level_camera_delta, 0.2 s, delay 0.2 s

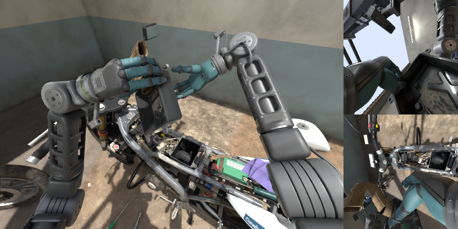R 3 224 381, -93 -1 -36, -15 93 35, 96, tips 15 -9 124, 21 102 126, 4 103 125, -12 104 122. L -31 149 271, 88 8 46, -40 64 65, 0, tips 19 -42 122, 23 -55 125, 5 -52 124, -12 -49 120. Base. Camera 1423, 0 70 72, 100 0 0

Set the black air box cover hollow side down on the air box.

R452509479484489513500t500500500i500502500m500500500r500500500 L500500500517514496500t498477488i497521490m500502499r500501500
